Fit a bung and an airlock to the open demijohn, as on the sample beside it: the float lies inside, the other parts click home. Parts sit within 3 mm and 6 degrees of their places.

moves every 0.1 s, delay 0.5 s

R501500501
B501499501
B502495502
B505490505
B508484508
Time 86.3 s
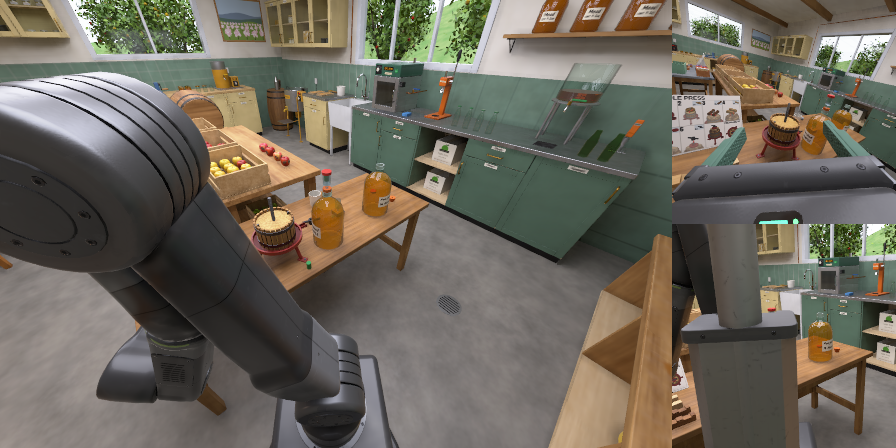C539 R424607343496507600595470506110e464521286

B511479510
B513475512
B515470515
B518466517
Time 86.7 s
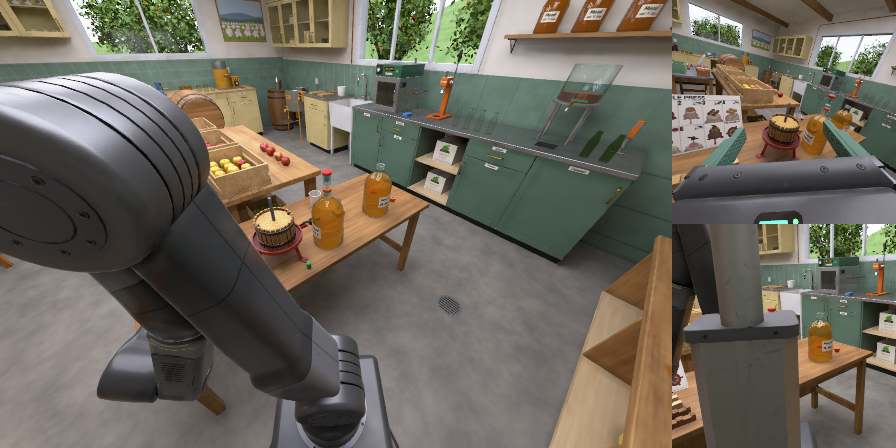C539 R424607343496507600595470506110e464521287

B520461519
B522457521
B524454523
B526450525
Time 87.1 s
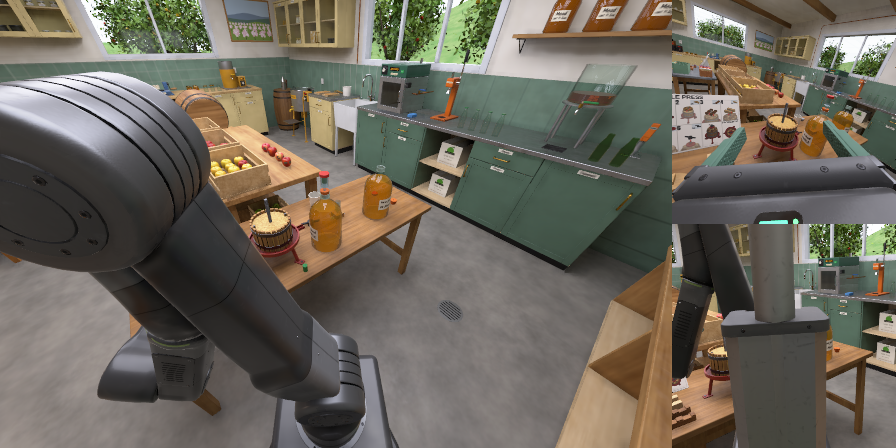C539 R424607343496507600595470506110e463521286

B528447526
B530444528
B532442529
B532439530
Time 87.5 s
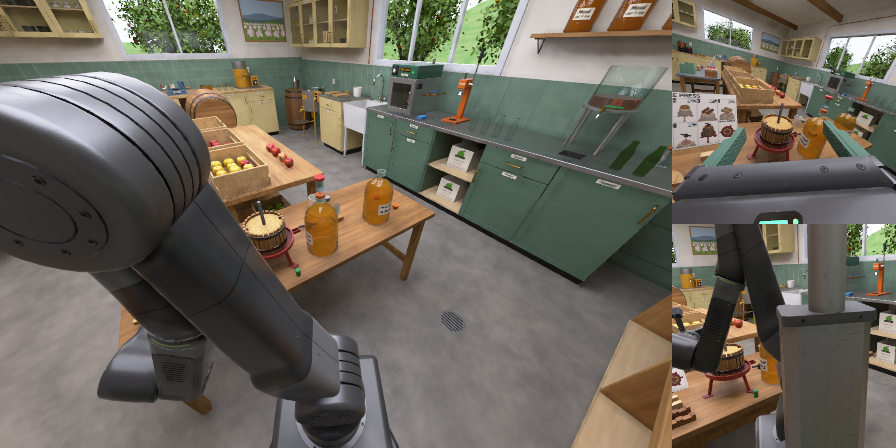C539 R424607344496507600595470506110e462521286

B533438531
B534436532
B535435533
B535435533
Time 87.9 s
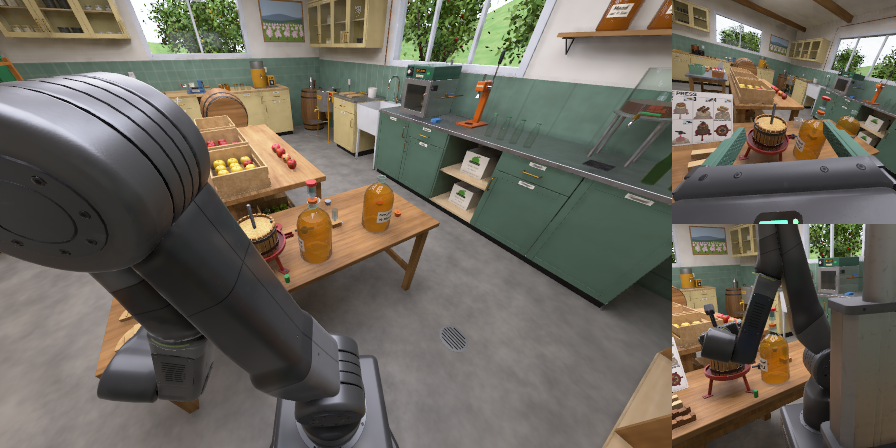C539 R424607343496507600595470506110e465521287

B535435533
B535434532
B535435532
B535436532
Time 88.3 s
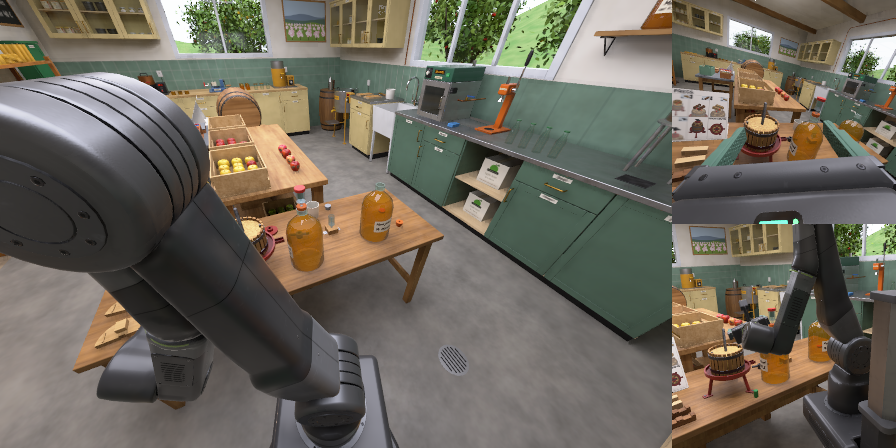C539 R424607343496507600595470506110e464521287

B534437532
B533439531
B531441529
B530443528
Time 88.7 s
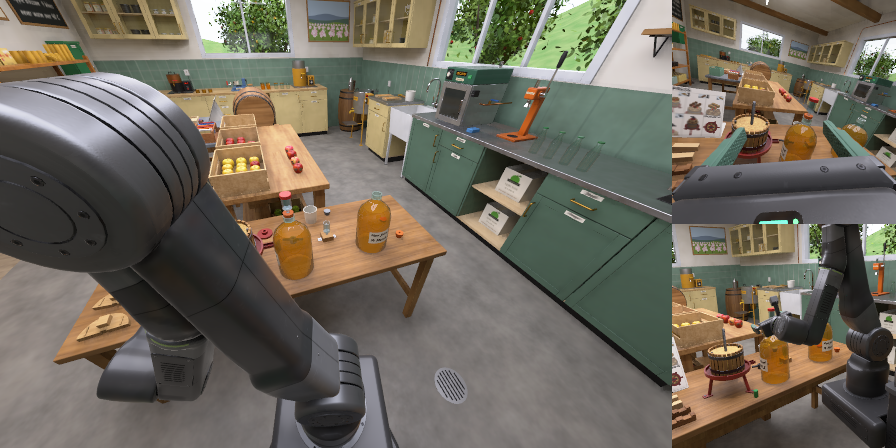C539 R424607343496507600595470506110e461521285

B528446527
B527449526
B525453524
B523456521
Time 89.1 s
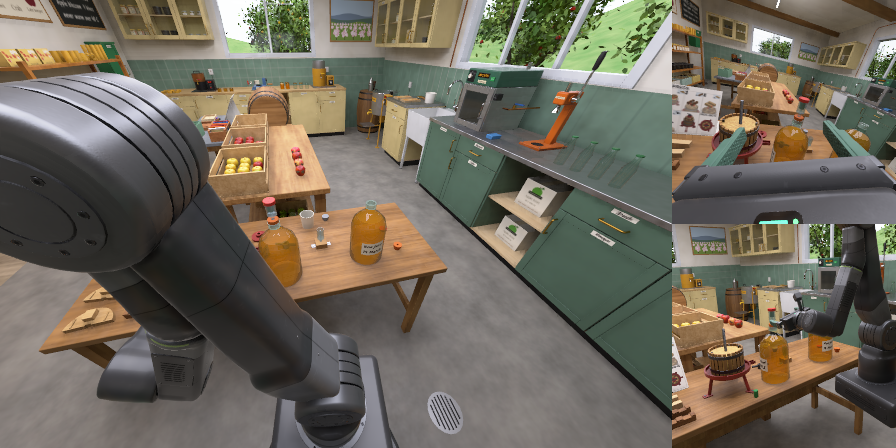C539 R424607343496507600595470506110e461521285

B521460519
B519464518
B516469516
B513473513
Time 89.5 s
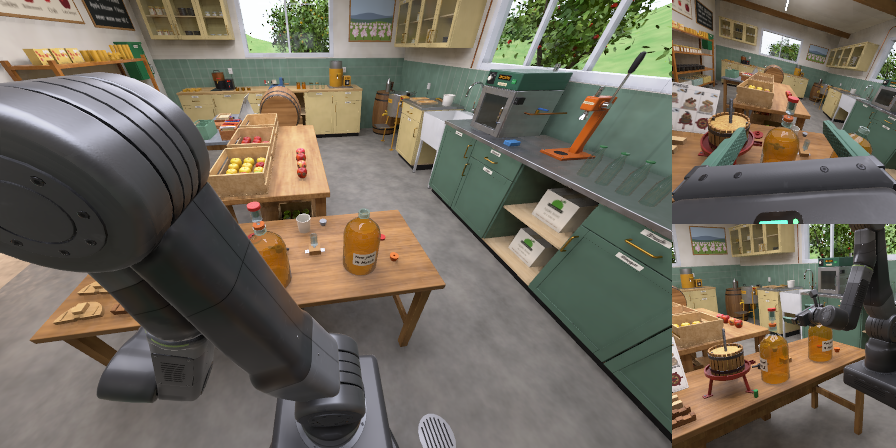C539 R424607343496507600595470506110e462521285

B511478511
B509483508
R500500500 B506488506
B503493503
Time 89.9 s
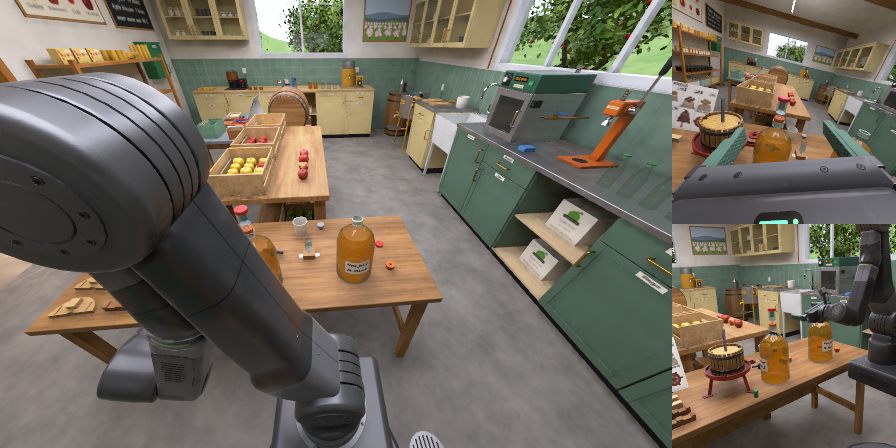C539 R424607343496507600595470506110e464521286

hold
hold
R512498509499503500460
R526496520499507500500
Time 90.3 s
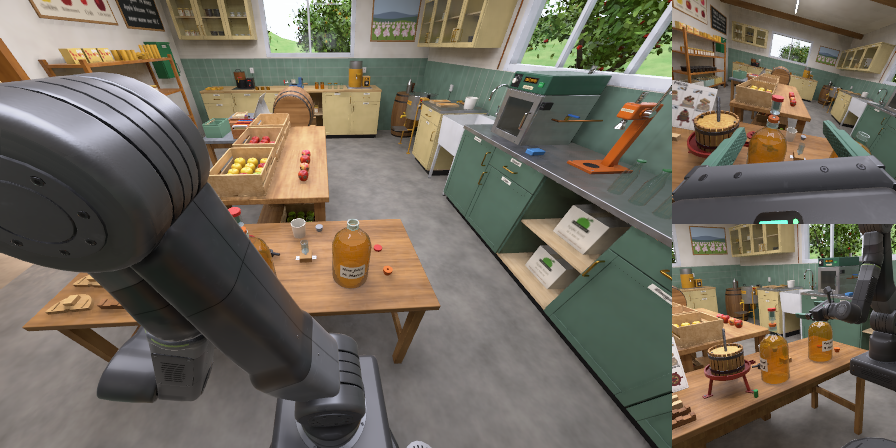C539 R424607343496507600595470506110e463521286

R538494529498510501500
R543494533497512501500
R547494534497512502500
R548494534496513502500
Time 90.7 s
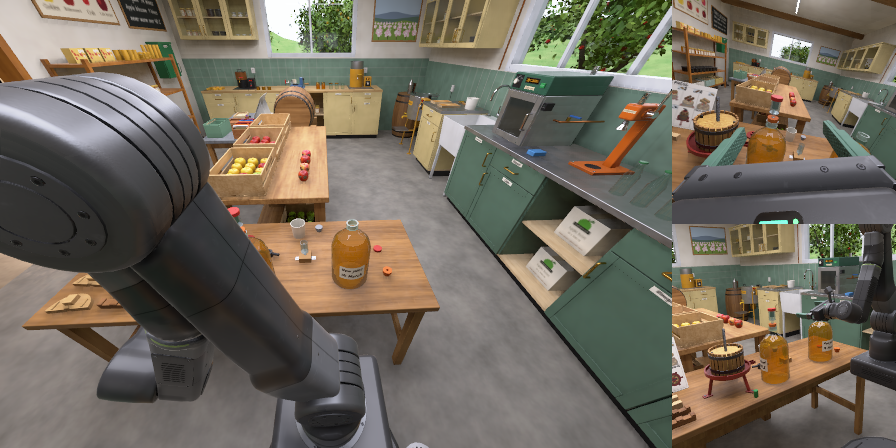C539 R424607344496507600595470506110e465521287

R549494533495513502500
R549495533495513503500
R549496532494512504500
R548496531494512504500
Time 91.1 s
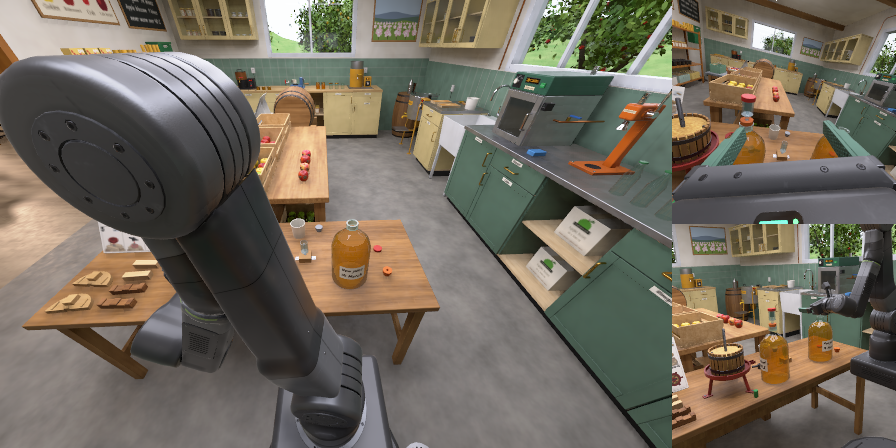C539 R440605356511511599595471492110e473519291

R548497531493512505500
R548498531493512506500
R549500530492511507500
R548501529492510507500
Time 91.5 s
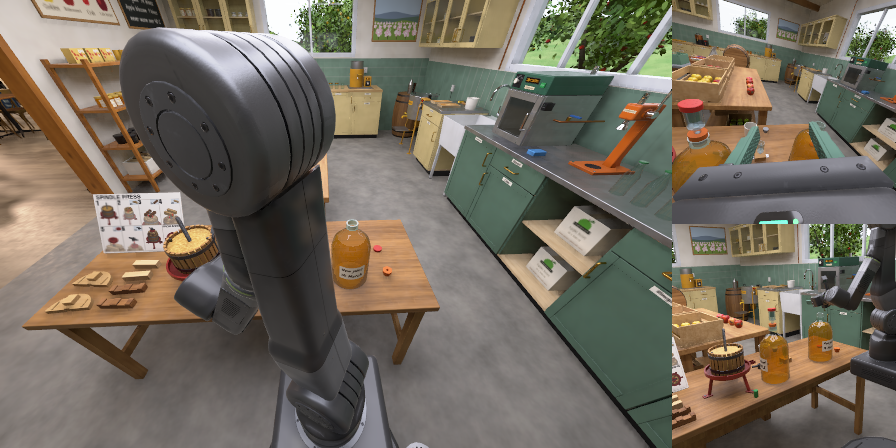C539 R458603369527517595594473478070e486516294

R548502528492509508500
R548505528491508508500
R548508528491506508500
R548510527490505508500
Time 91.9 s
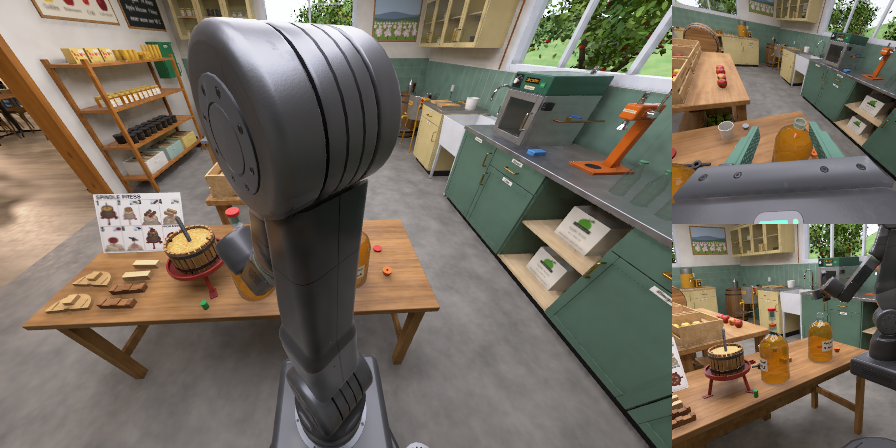C539 R482602384543531585590478463070e496516292

R547514525490503508500
R546517524491500507500
R545522523491498507500
R544526521492496507500
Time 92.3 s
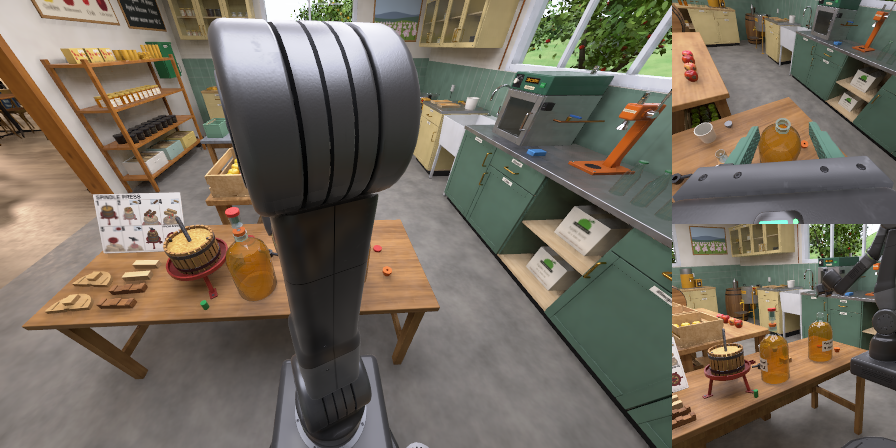C539 R503604397548547574587482454070e498516290

R542530519493492506500
R541533516493490505500
R538536515495488506500
R535539512496486506500
